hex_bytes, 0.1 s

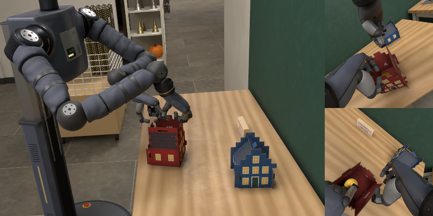R 2 576 1199, -28 96 10, 96 27 8, 18, tips 17 25 106, 17 72 107, 7 43 74, -10 40 66, -22 39 59. L -81 602 1253, 11 98 -15, -98 13 12, 6, tips 17 -32 106, 18 -62 108, 7 -44 66, -10 -42 58, -22 -41 53. Base. Camera 1555, -3 39 92, 100 7 0

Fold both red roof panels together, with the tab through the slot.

7A47AE8027888B882BDB78098218088037E37FB80080080080080080080080080077A7997C37E08AC7FAEA880080080080080080080080082580181082880E81982C800800800
